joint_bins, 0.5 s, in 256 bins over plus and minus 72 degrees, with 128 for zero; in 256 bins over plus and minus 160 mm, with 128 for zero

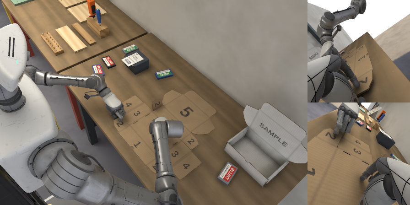R joints 32 32 -53 101 57 -55 -20, 561 -42 14, 2 4 -100, 26 96 5, 72, tips 9 -11 129, 16 106 135, 7 47 80, -11 43 71. L joints 8 46 -34 115 82 -51 -52, 447 159 11, 5 -30 -95, -15 94 -30, 11, tips 17 -31 122, 18 -70 123, 7 -47 80, -11 -44 71. Torso joints 794. Base. Camera 61 -603 1176, 41 49 -77, 79 -61 3

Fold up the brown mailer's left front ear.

128 128 128 128 128 128 128 166 128 128 128 128 128 128 128 128 128 128 128 128 127 128 132 135 135 131 129 27 128 128 128 128 128 128 128 128 128 128 128 128 128 128 128 128
